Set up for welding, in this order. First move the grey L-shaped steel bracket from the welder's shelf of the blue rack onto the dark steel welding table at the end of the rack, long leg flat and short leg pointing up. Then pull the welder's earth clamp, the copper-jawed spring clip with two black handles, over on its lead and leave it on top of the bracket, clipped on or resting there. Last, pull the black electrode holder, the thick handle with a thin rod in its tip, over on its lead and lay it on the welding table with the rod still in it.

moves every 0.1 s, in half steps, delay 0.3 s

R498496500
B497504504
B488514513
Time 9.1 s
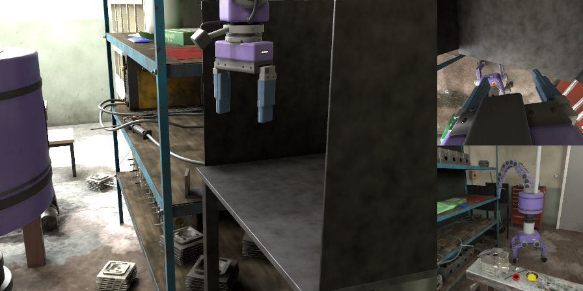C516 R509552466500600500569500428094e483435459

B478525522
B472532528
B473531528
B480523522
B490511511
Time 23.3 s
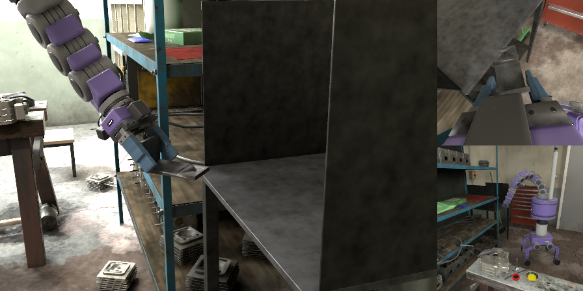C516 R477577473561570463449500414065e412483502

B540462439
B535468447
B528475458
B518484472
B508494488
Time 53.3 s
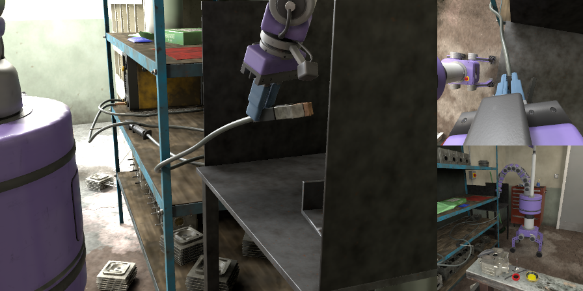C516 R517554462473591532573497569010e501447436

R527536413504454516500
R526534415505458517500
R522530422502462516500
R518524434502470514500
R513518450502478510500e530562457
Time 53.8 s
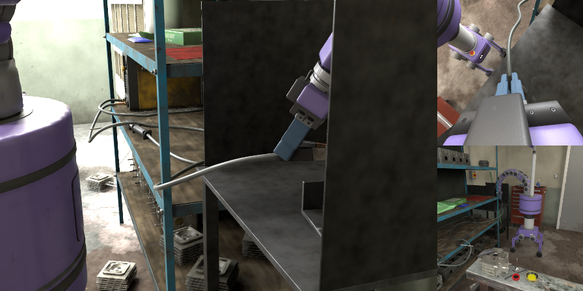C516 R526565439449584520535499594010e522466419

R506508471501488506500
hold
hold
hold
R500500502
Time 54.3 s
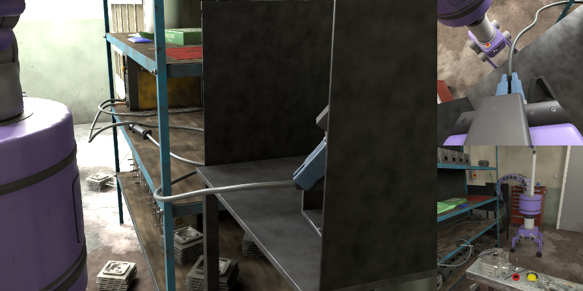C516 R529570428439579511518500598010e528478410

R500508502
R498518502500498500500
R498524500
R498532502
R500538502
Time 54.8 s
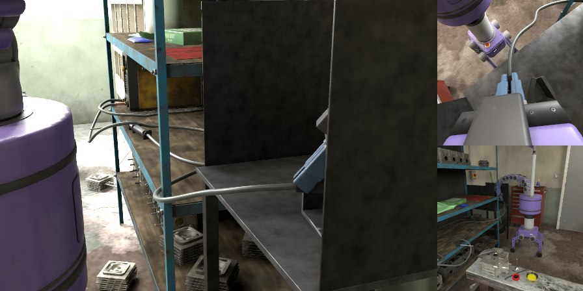C516 R529572429439579511517500598010e529480410

R502536502
R502530500
R502524500
R502518500
R502512500
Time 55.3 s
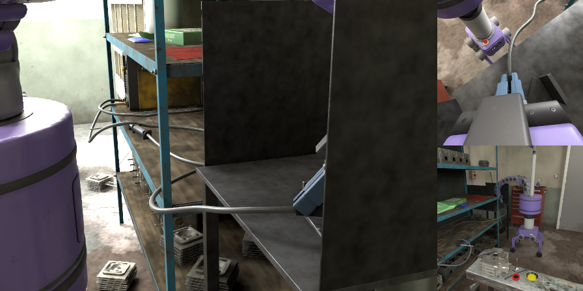C516 R530583429439579511517500599010e531490409

R500508500
hold
hold
R498498500500500500516
hold
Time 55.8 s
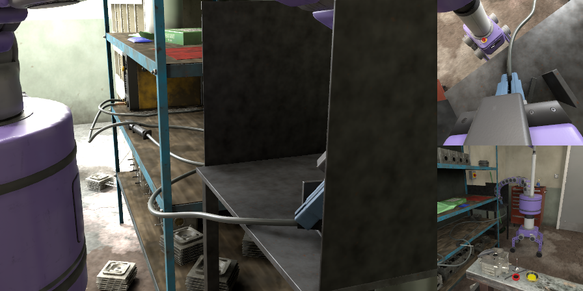C516 R530587429439579511517500599010e532494408

hold
hold
hold
R498490500
R498482500
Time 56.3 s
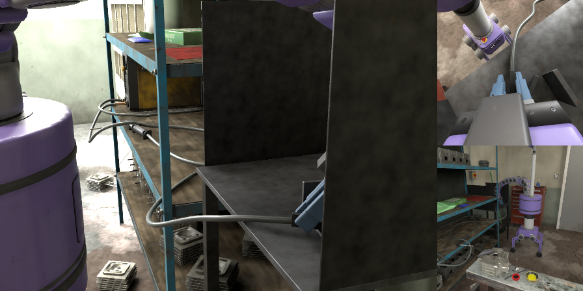C516 R530587429439579511517500599026e532494408

R497470505500500500503
R496460511500504500511
R494454525498512498500
R489454544499522496503
R484458567501534494500
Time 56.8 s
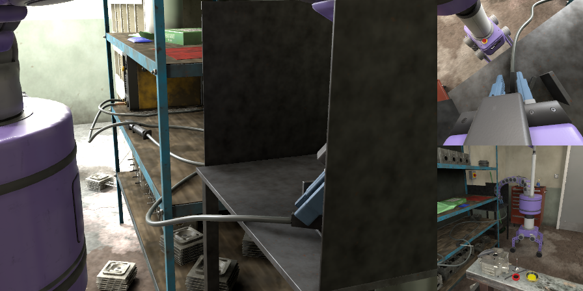C516 R530581430439579512518500598037e531489409

R480462584501548492500
R484466592503560491500
R485466587505570493500
R490464570503574495500
R496464551501578496500
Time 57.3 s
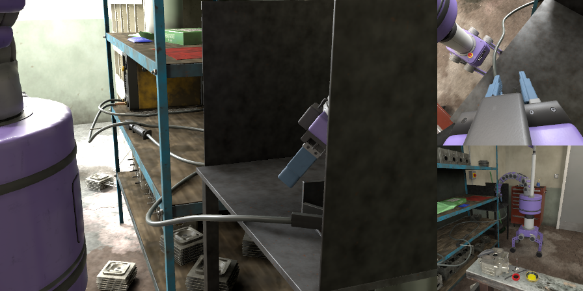C516 R526571448453582533554497584040e522471419

R498470525500580498500
R492476501496578501500
R487482482493574505500
R481490469491568507500
R480494465491556507500
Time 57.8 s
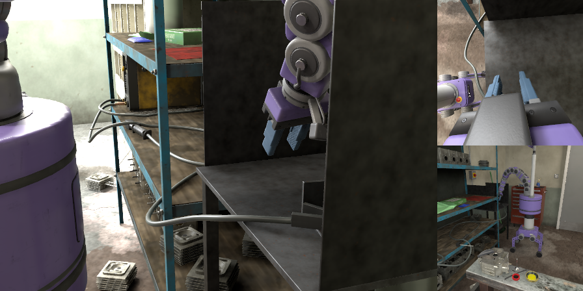C516 R524564459492583556597494524040e509456416

R481496467491542507500e473488472
R491498479493522505500e487492496
R501498492e499496508
Re503498510
hold
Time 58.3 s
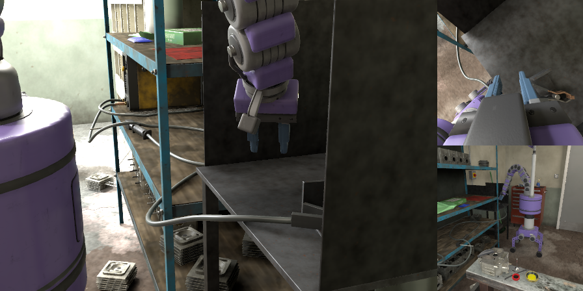C516 R519562452511586550598500478040e500452404

hold
hold
hold
R500496500
R500496502
R500498502
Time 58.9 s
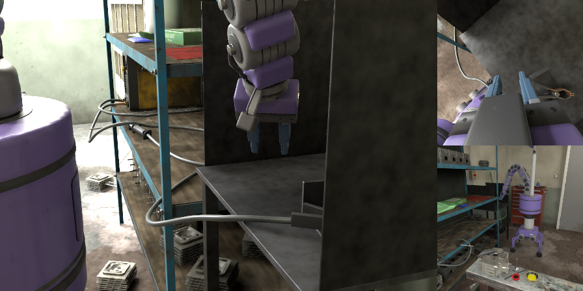C516 R519563452511587549598500478040e500452405

hold
hold
hold
B499502500
B496508499
B492516499
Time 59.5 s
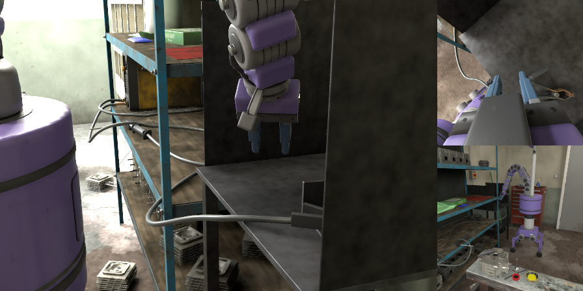C516 R520563452511587549598500478040e500452406

B487525498
B483534497
B480541497
B477547496
B474552496
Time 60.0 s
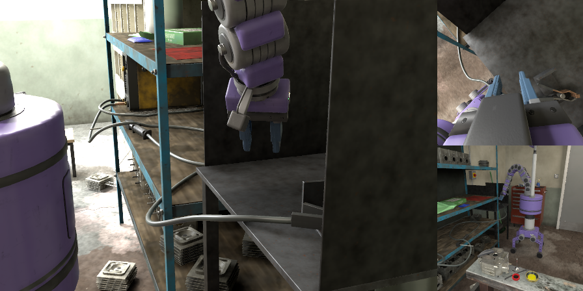C516 R513563457511586549598500478040e491451413

B471555496
B470558495
B470559495
B470560495
B470559495
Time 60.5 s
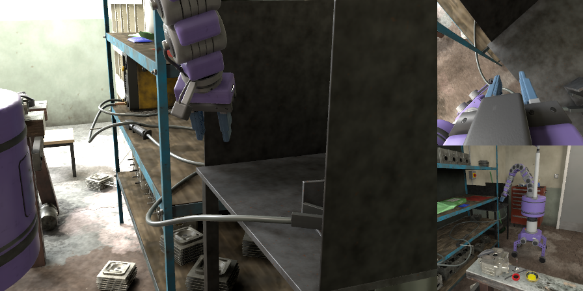C516 R490563476512587549597500477040e466452433

B471557496
B473554496
B475549496
B478543497
B482536497
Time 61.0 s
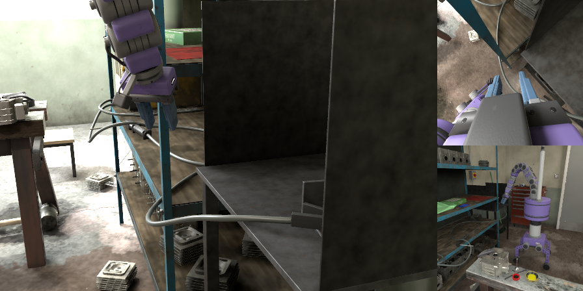C516 R463563498513587548597500475040e440452454

B486528498
B490519499
B494511499
B498506499
B499509500
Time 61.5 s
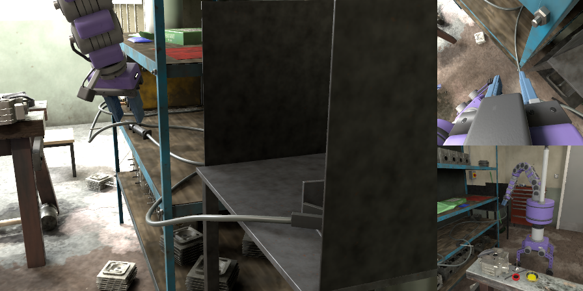C516 R447563512513587548596500474040e425452467

B498519501
B496532501
B494543500
B493551501
B492557501
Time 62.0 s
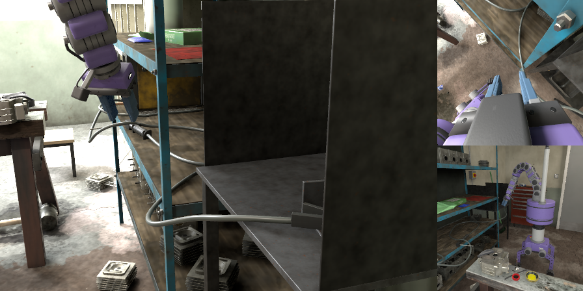C516 R444563516513586549596500474040e420452475

B491561501
B491562501
B491562501
B492561501
B492557501
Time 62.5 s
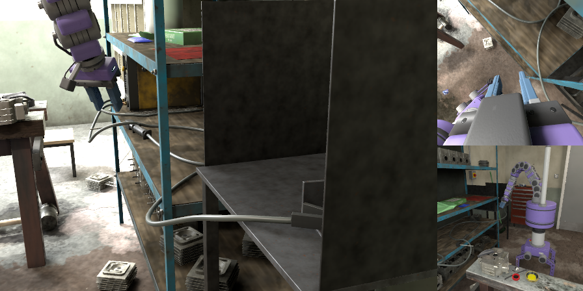C516 R428563546513587548597500474040e405452504

B493550501
B494542501
B495532501
B497521501
B499510500
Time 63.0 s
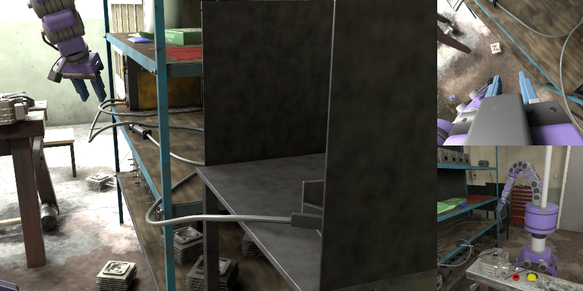C516 R412563573513587548597500474040e391452529

B500507501
B500515503
B499528505
B499541507
B499551508
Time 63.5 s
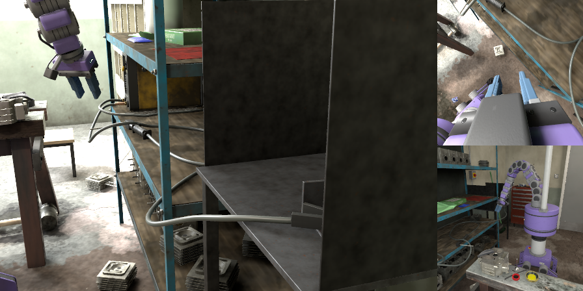C516 R409563580513587549597500475040e387452537

B499557509
B499561511
B498562512
R499498496 B498561511
B498558510
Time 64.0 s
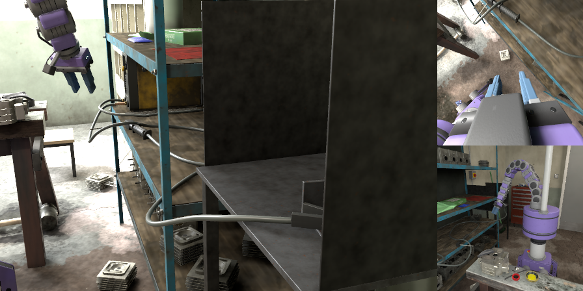C516 R397563609511587549598500478040e375451567

B499552509
B499544508
B499533506
B500522504
hold
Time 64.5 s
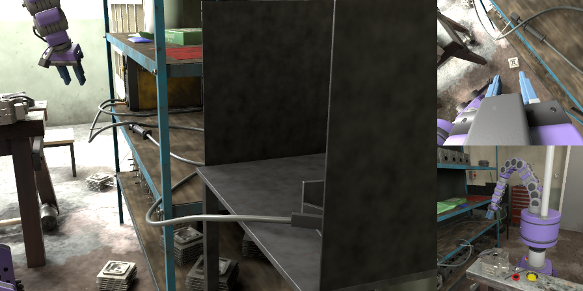C516 R381563642509587549598500482040e363452597

hold
hold
hold
hold
hold
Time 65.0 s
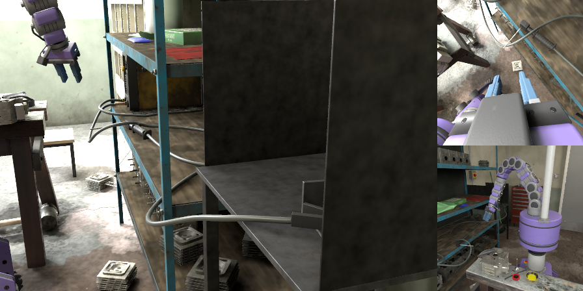C516 R378563649509587549598500482040e360452602

hold
hold
hold
R506504497502498500505
R514510496506496501514
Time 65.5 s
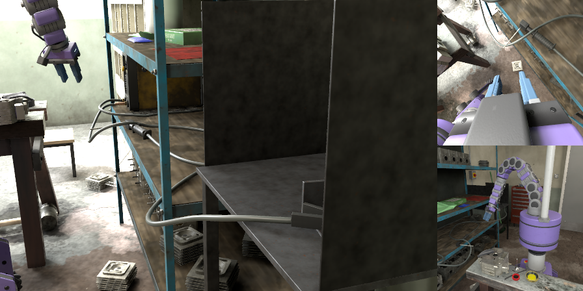C516 R377563650509587549598500483040e360452603

R525520494510492500500
R537530490514490502514
R551544488519488503500
R563550486520486501506
R563554490522486501500
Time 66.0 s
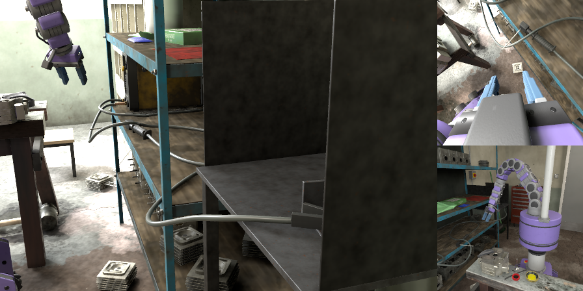C516 R382566649506584554599501487058e367458601

R562554499522488501500
R564554510518494497500
R566552522516498496500
R566552534513502494500
R563552543513504494500
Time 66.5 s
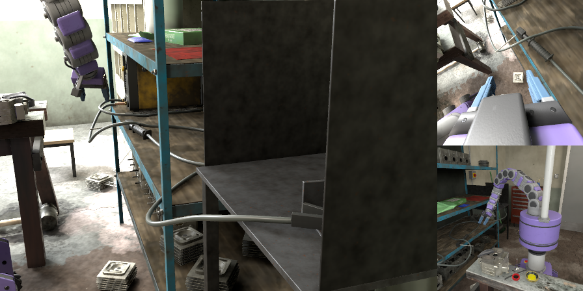C516 R400581648495572569600506501068e384482596

R557550542511506492500
R552544537507508493500
R544534534507506495500
R532526525505504495500
R518514513
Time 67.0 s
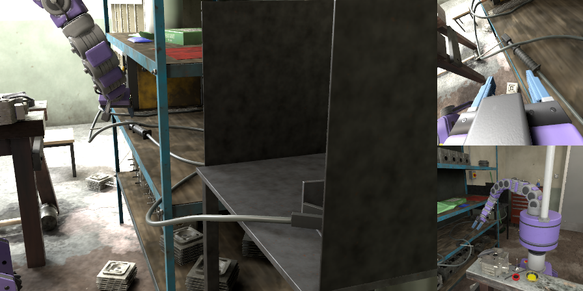C516 R417595659498564577600502501068e391505601

R505502505
hold
hold
hold
hold
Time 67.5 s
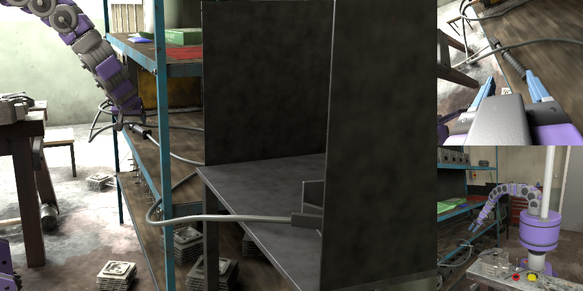C516 R423600664500562579600500499068e392511603

R496498503
hold
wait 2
R499500506
R502502514502500500503
R506504525
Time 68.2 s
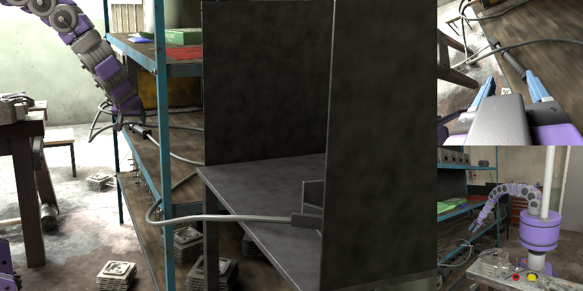C516 R423600664501562579600500499068e392511603

R507508535
R509512547
R512514551
R513516547
R510520539
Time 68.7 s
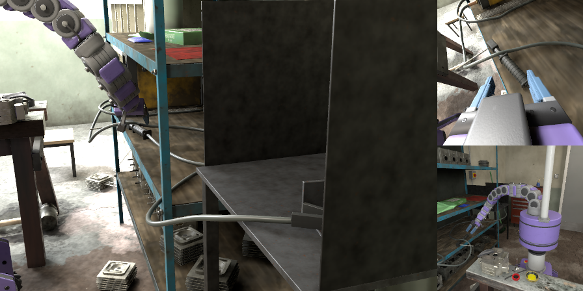C516 R425603672500561579600500500071e393516609

R504528528
R505526517498502498500
R501526508496502499500
R499526504496502501500
R498522502496502501500
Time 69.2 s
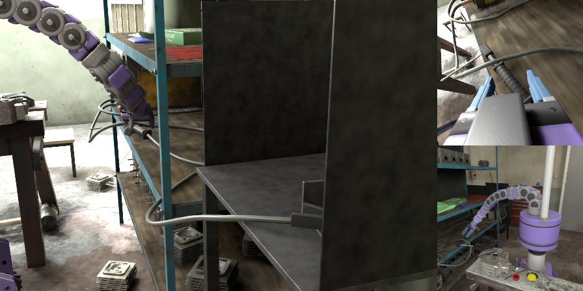C516 R428610681501562579600500499071e392526616

R500514502496500499500
R500510500498500498460
R500508500500500500460
R498506500500500502460
R498504500500502502460
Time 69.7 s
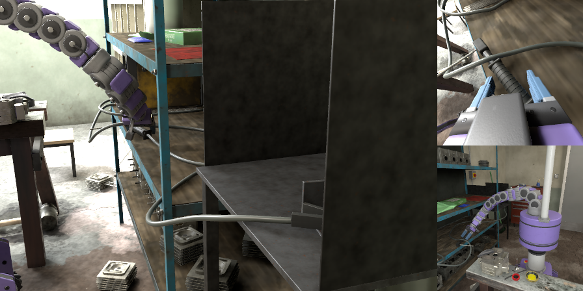C516 R428615682501564576600499499068e392529618

R500500500500502502490
R498498500500500502490
R498498502500502500490
R498496500500502500463
hold
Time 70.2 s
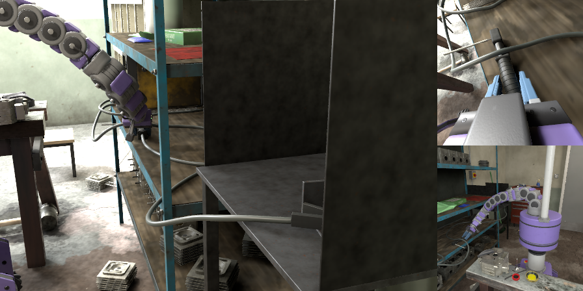C516 R428616682500564577600500500037e392531618

hold
hold
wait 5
R496490503498504500500
R492486503494510501500
R489476506490516502500
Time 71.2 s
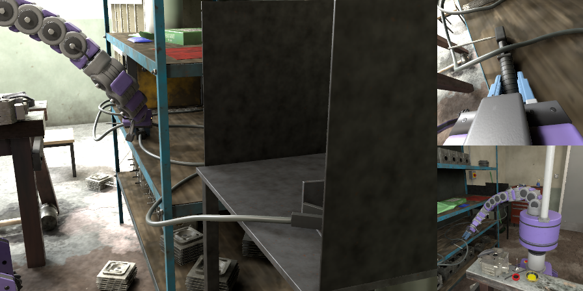C516 R428616682501564577600500499033e392530618

R479470507486520504500
R475460510481528505500
R467456511477534506500
R465456511473540506500
R465458507471544508500
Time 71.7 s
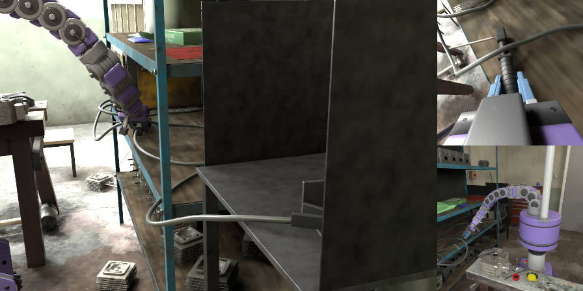C516 R426611683511571569599500484033e389513625

R466464501473542510500
R469470495477538510500
R474476492481534507500
R482484487487528506500
R487488484491520505500
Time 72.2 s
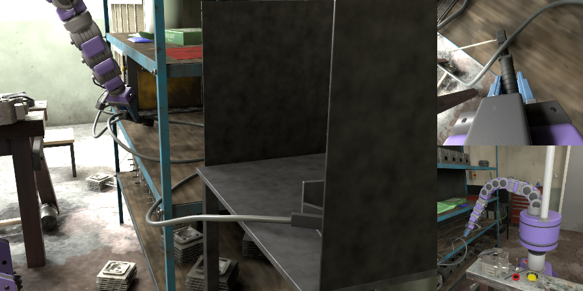C516 R417602683527587542586498448033e376491645

R489488481492518503500
R487488482492518503500
R490488471492518503500
R494488450492520503500
R500488435494520503500
